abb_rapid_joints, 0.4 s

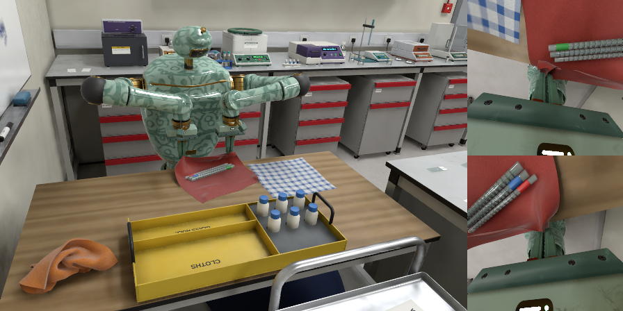R joints 126 28 -105 128 -104 90 70, 391 -83 856, -3 0 -100, -1 -100 0, 2. L joints 124 35 -102 131 -108 96 66, 392 112 858, -4 1 -100, 2 -100 -1, 2. Torso joints 167. Base. Camera 1590 -311 1462, -84 31 -44, 32 94 5
T_ROB_R: MoveAbsJ [126.5,28.2,-104.8,128.4,-104.5,89.8,70.5], vmax, fine, tool0;
T_ROB_R: g_MoveTo 1.9;
T_ROB_L: MoveAbsJ [123.6,34.6,-102.0,130.7,-107.9,95.5,65.7], vmax, fine, tool0;
T_ROB_L: g_MoveTo 2.2;
Set_torso [167.5];
Set_base [0.0,0.0,0.0];

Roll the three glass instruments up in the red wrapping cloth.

T_ROB_R: MoveAbsJ [125.2,28.4,-102.1,132.0,-100.4,90.8,73.1], vmax, fine, tool0;
T_ROB_R: g_MoveTo 3.0;
T_ROB_L: MoveAbsJ [122.3,35.0,-99.4,134.4,-103.6,96.5,68.5], vmax, fine, tool0;
T_ROB_L: g_MoveTo 3.1;
